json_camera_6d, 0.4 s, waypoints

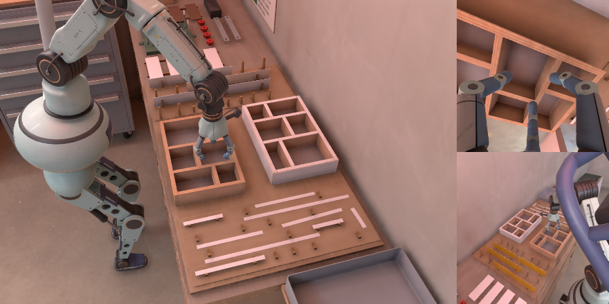R -45 -3 1368, 1 68 73, 8 73 -68, 68, tips 0 -47 147, 35 20 147, -34 20 147. Base. Camera 1079, 0 -70 -72
{"arm": {"position": [-0.045, -0.003, 1.368], "rotation": [0.997, -0.061, 0.050, 0.079, 0.727, -0.682], "gripper": 0.068, "thumb": [0.000, -0.047, 0.147], "index": [0.035, 0.020, 0.147], "middle": [-0.034, 0.020, 0.147]}, "base": [0.000, 0.000, 0.000]}

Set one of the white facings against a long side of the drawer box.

{"arm": {"position": [-0.035, -0.078, 1.422], "rotation": [0.994, -0.081, 0.077, 0.112, 0.756, -0.645], "gripper": 0.032, "thumb": [0.000, -0.026, 0.147], "index": [0.017, 0.010, 0.147], "middle": [-0.018, 0.010, 0.147]}, "base": [0.000, 0.000, 0.000]}
